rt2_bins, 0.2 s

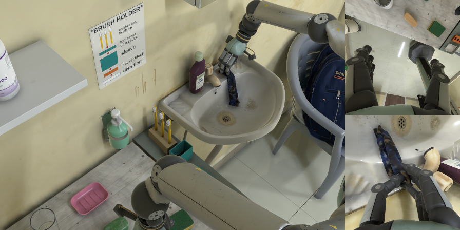R 690 -442 129, 20 39 -90, 21 88 43, 0, tips 0 -3 143, 23 1 145, 0 14 150, -23 -4 145. L 462 446 338, 0 0 -100, 0 -100 0, 126, tips 0 76 145, 23 -74 147, 0 -74 147, -23 -74 147. Base. Camera 232 756 1259, 34 -57 -75, -85 -53 1

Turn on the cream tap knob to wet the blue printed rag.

0 110 137 133 109 133 127 255 128 127 128 128 129 129 128 129 128 128 129 129 127 128 128 128 128 128 0 128 128 128 128 128 128 128 128 128 128 128 128 128 128 128
